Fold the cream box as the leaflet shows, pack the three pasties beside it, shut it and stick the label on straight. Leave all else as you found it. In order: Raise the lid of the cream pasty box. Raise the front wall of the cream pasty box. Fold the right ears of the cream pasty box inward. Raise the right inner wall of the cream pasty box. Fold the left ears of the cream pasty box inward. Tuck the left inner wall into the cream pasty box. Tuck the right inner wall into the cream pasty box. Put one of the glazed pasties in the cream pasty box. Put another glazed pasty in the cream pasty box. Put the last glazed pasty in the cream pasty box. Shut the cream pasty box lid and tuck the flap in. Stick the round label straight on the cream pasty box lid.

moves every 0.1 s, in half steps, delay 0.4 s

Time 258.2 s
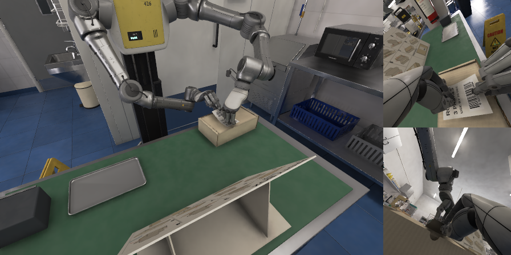C538 R528614426549542423515410460000t517543634i518559635m507548568r489546560e421597443 L539617408510599513561483577000t517459634i525449634m506448634r489445632e572536497

Ri500502500
Ri500502500 Li501495501
Ri499503500
Ri499503501
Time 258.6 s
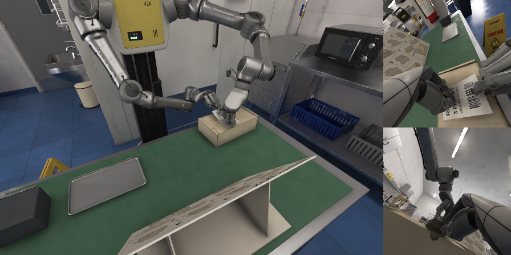C538 R528614426549542423515410460000t517543634i517561635m507548568r489546560e421597443 L539616408510599513561483577000t517459634i524449634m506448634r489445632e572536497

R500500500i499504501
Ri499504501
Lt500498499
Ri500503500
hold
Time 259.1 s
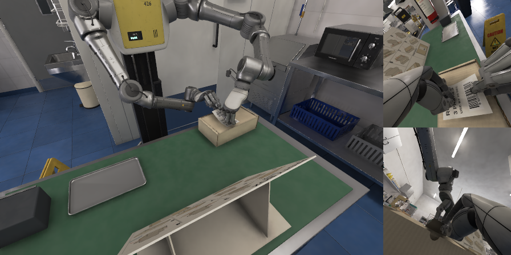C538 R528614426549542423515410460000t517543634i517564635m507548568r489546560e421597443 L539617408511599513561483577000t517459634i525448633m506448634r489445632e572536497

Ri500503500
R500500498i499504500 L503506505
R500502498i499504500e505494495 L503496505
Ri499504500e508490490 L498488509i501496502
